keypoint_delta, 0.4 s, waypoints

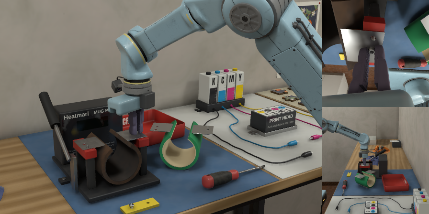R -54 372 985, 0 100 0, 66 0 75, 10. Camera 497, 0 31 95, 100 0 0

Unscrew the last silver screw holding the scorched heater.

R497500501517500504485500499
